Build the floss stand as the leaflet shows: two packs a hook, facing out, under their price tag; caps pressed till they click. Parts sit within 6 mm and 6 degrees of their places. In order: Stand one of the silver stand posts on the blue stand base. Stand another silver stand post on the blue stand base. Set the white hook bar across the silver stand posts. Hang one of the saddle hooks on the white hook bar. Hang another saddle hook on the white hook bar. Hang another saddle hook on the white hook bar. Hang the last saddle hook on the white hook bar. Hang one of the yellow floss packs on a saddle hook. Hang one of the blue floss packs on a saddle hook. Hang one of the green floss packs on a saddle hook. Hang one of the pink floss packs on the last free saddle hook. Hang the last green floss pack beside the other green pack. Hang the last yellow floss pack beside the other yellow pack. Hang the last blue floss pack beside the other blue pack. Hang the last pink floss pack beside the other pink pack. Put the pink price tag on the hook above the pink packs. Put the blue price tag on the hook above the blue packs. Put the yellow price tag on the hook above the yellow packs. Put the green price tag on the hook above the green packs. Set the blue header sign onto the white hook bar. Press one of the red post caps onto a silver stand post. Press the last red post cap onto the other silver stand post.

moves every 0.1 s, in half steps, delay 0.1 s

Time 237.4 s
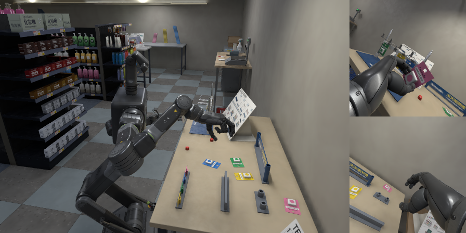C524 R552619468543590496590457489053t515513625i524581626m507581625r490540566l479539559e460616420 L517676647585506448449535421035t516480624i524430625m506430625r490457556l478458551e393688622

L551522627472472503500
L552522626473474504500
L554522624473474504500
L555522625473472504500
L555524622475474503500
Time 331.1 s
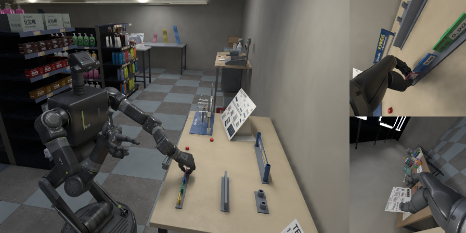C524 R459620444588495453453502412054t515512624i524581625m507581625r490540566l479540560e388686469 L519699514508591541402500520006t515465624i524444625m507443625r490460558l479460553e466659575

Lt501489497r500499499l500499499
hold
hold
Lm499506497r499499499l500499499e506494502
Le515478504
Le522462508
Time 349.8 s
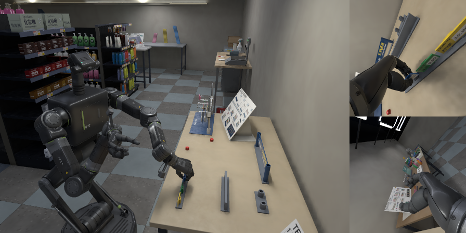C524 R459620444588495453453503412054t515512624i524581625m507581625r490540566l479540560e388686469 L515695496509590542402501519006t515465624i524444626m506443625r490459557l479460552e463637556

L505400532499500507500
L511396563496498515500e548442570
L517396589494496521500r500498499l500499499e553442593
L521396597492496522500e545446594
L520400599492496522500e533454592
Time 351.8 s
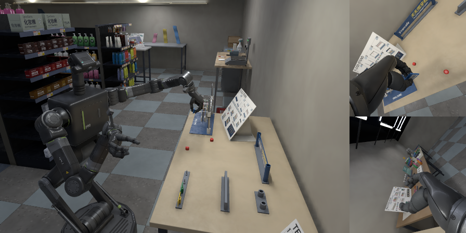C524 R459620445588495453453502412054t515512624i524581625m507581625r490540566l479540560e389686469 L534646606483597518403481514006t514465624i524444626m506443625r490457556l478458550e466619650

L519496632511502478500
L516498632515504476500
L516498632519506474500
L516498629522506474500
L516498616522506476500
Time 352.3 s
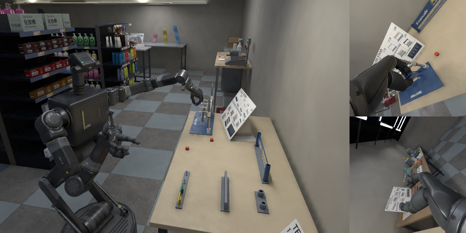C524 R459620445588495453453502412054t515512624i524581625m507581625r490540566l479540560e389686469 L540646641504595530401499516006t514465624i524444626m506443625r490457556l478458550e451622667

L511498591518504481500
L507496558511504486500
L501498527506502492500
hold
hold
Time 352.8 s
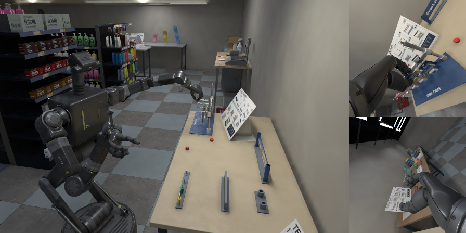C524 R459620445588495453453502412054t515512624i524581625m507581625r490540566l479540560e388686469 L542646658517590540402509520006t514465624i524444626m506443625r490457556l478458550e441622674

hold
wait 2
L498496493
hold
hold
L498498499
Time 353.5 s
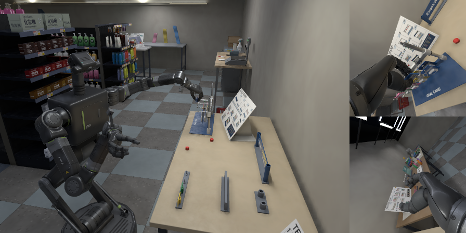C524 R459620445588495453453502412054t515512624i524581625m507581625r490540566l479540560e388686469 L542646658517590540402509519006t514465624i524444626m506443625r490457556l478458550e442622674

hold
hold
L500512497500496497500
L501524496499494494500t502489497m500506497
L501520496498494496500
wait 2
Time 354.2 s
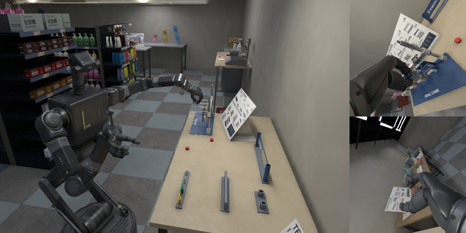C524 R459620445588495453453502412054t515512624i524581625m507581625r490540566l479540560e388686469 L543649657517590540402512516006t515465624i524444625m506443625r490457556l478458550e441623674

hold
L500498497
L500500497501502498500
L500502497
L498504499
L498504499
L498506499
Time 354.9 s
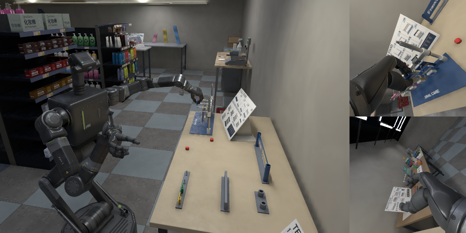C524 R459620445588495453453502412054t515512624i524581625m507581625r490540566l479540560e388686469 L543650657518590540402512517006t515465624i524444626m506443625r490457556l478458550e441623674

L498508499
L498508499
L498508499
L498506499
L498508499
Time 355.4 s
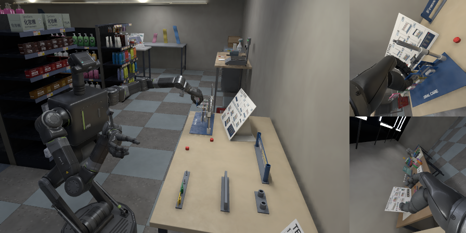C524 R459620445588495453453502412054t515512624i524581625m507581625r490540566l479540560e388686469 L543653657518590540402512517006t515465624i524444626m506443625r490457556l478458550e441623674

L500508497
L500506497
hold
L498498499
hold
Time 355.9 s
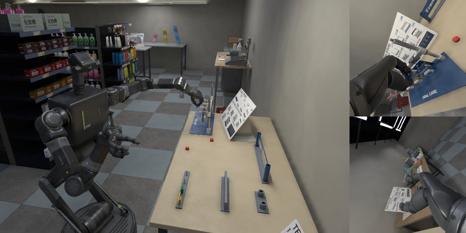C524 R459620445588495453453502412054t515512624i524581625m507581625r490540566l479540560e388686469 L544655657518590540402512517006t515465624i524444625m506443625r490457556l478458550e441623674

hold
Lt501494499i499503499m500503499
Lt500501500i500501500m500501500
Li500499500m500499500
Lt500501500i500498500m500498500
Lt500501500i500497500m500497500
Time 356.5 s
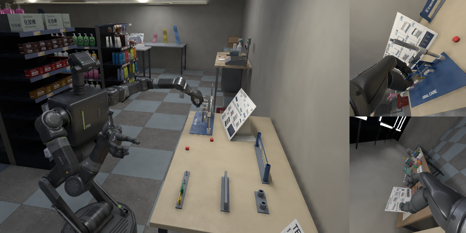C524 R459620445588495453453502412054t515512624i524581625m507581625r490540566l479540560e388686469 L544655657518590540402512517009t515467625i524443626m506442625r490457556l478458550e440623674

Lt500502500i500497500m500497500
Lt500508500i500490500m500492500r500502504l501502502
Lt500506500r500501503l500502505
Lr500502507l500501504
Li500498500m500498500l500501506
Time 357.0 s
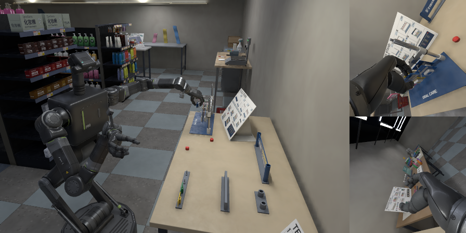C524 R459620445588495453453502412054t515512624i524581625m507581625r490540566l479540560e388686469 L544655657518590540402512517024t514473625i524433626m507434625r490458559l478460554e440623675

Lt501500500r500500504
Lr500500502l501500504
R503500500498492496500t500506500i500494500m500494500 L495486493r500500502l501500502
R510500500496478492500t500511500i500489500m500489500 L491470485
R519502502493464484500t500512500i500488500m500488500 L489450476
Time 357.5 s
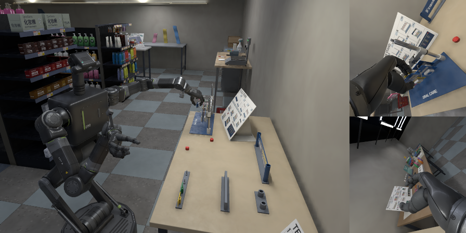C524 R460620445590493456456502410048t515515624i524578626m507578625r490540566l479540560e388687469 L543654657518590540402512517026t515473625i524432626m507433625r490459565l479461559e440623675

R526504503491450477500t500501500i500499500m500499500 L487438471r500501501
R532504505487442474500t500505499i500497499m500498499r500500499l500500499 L487438471
R536502506483440473500t500503500i500497500m500497500r500499500l500499500 L488448477
R541504507479440472500r500499500 L491462482
R545504508474440471500t499500500i500501500m500500501r500500501
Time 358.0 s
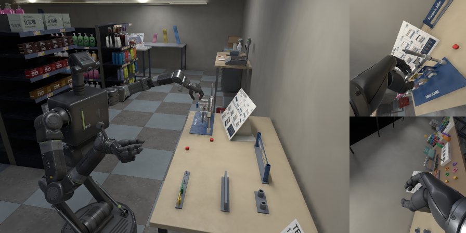C524 R468620448596472501500496400029t515525624i524569625m507569625r490540566l479539559e370689459 L540640651518590540402512517026t515473625i524433626m507433625r490460566l479461560e443622673

R539504509475448474500t500506499i500497499m500498499r500501499l500500499
R532502505478460479500t500501500i500499500m500499500r500501500l500501500e490492490 L500498500
R525502505481470485500m500499500e507498501
R523500503480474486500
R529502506475470487500
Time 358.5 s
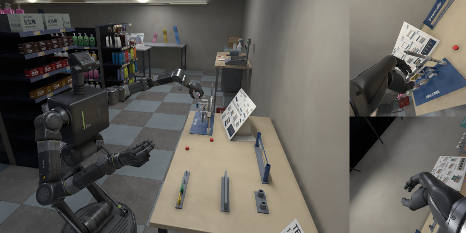C524 R476620452581460542534474410025t515527624i524567625m507567625r490540566l478539559e364687455 L540639650518590540402512517026t515473625i524433626m507433625r490460566l479461560e444622672

R541498507463464485500
R546496510452460489500
R544494513444462496500
R537490512438470506500
R531488510436478515500
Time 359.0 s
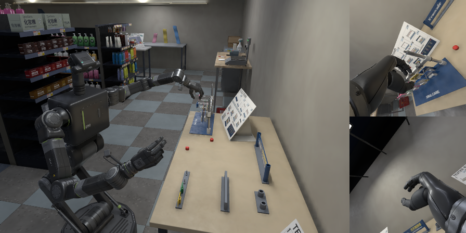C524 R487620456560477577555441440026t515526624i524567625m507567625r490540566l478539559e379683456 L541639650518590540402512517026t515473625i524433626m507433625r490460566l479461560e444622672

R528486510435484519500
R527486512435486519500e525394435
R527492514434490521500e527392448
R527502514433492522500e529398462
R527516514436498525500e524410473
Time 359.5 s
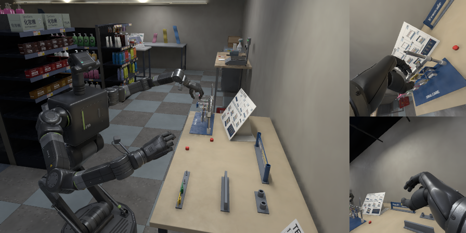C524 R494620460547532582571431486026t515526624i524567625m507567625r490540566l478539559e387659440 L541639650518590540402512517026t515473625i524433626m507433625r490460566l479461560e444622672

R526536516436504528500
R521556515439512530500
R519574515443520531500 L496496499
R519590515445528533500
R519596518446530531500
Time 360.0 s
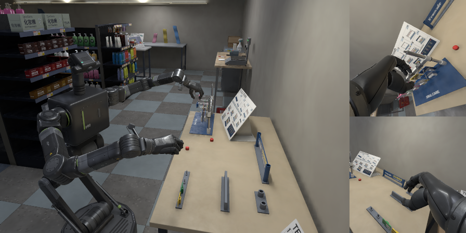C524 R501636463537580548587452512026t515526624i524567625m507567625r490540566l478539559e391641435 L541639650518590540402512517026t515473625i524433626m507433625r490460566l479461560e444622672

R517600517446532531500
R519602518448532529500
R520602516448532529500
R521604515448532529500
R521604515448534529500e576494565
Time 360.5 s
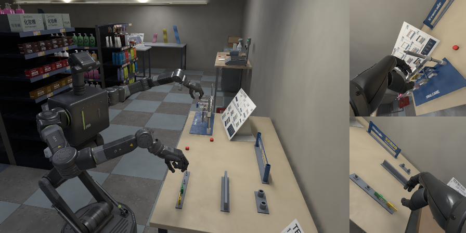C524 R505663465519598498598481501026t515526624i524567625m507567625r490540566l478539559e398635439 L541639650518590540402512517026t515473625i524433626m507433625r490460566l479461560e444622672

R519606515448532529500
R515590513456528526500
R512570510466520519500
R506540505480512512500
R500518503
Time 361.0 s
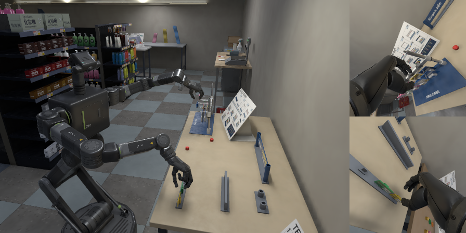C524 R509686467493591460598499482026t515526624i524567625m507567625r490540566l478539559e415637457 L541639650518590540402512517026t515473625i524433626m507433625r490460566l479461560e444622672

hold
hold
hold
hold
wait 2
R497498497
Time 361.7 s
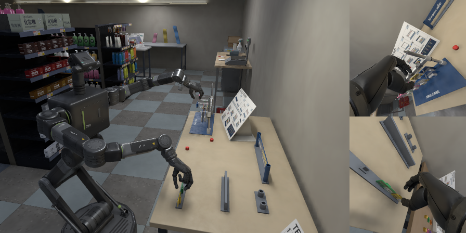C524 R509687467491591459598500481026t515526624i524567625m507567625r490540566l478539559e417637460 L541639650518590540402512517026t515473625i524433626m507433625r490460566l479461560e444622672

hold
L497496500
R497498500
hold
R497500497
R496516489498500499500
R494534479
